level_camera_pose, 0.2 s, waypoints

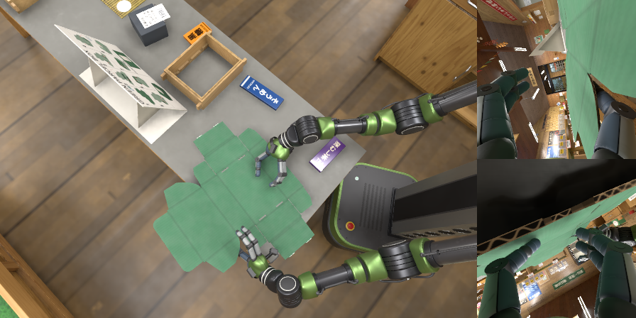R 152 1137 267, -35 52 -78, 70 -40 -59, 54, tips 0 -34 144, 12 38 146, -12 38 146. L 48 1103 55, -61 0 79, -27 94 -21, 88, tips 0 54 146, 12 -51 147, -12 -51 147. Base. Camera 1167, 5 96 28, 100 -5 0
R538784317465552422570460441054t500500500i500500500m500500500 L512776264439500579473594479088t500500500i500500500m500500500 B500500500

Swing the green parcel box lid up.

R539787316467553422570458442067t500489502 L512776264439500579470593478082t500495500i500503500m500503500
